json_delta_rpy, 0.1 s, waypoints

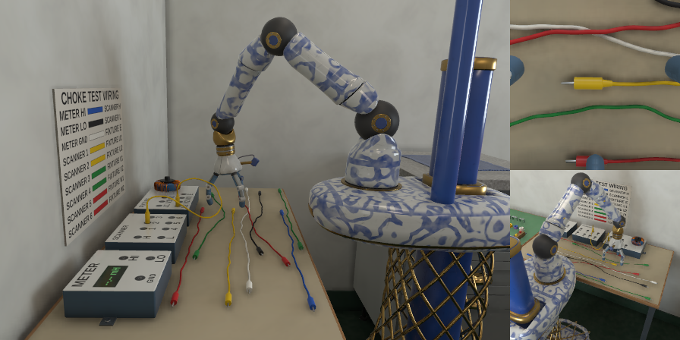R 444 -206 849, -12 -1 -99, 48 87 -7, 119, tips 0 -68 146, 58 34 147, -59 34 147. Base. Camera 413 1010 1210, -3 -98 -21, -100 3 3

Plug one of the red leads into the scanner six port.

{"arm": {"position": {"x": 12.6, "y": -0.4, "z": -0.3}, "rotation": {"roll": -0.1, "pitch": 0.1, "yaw": -0.5}, "thumb": {"thumb_x": 0.0, "thumb_y": -0.1, "thumb_z": -0.1}, "index": {"index_x": 0.3, "index_y": 0.1, "index_z": -0.1}, "middle": {"middle_x": 0.3, "middle_y": -0.3, "middle_z": -0.4}}, "base": {"forward": 0.5, "left": -0.4, "turn_left": 0.0}}
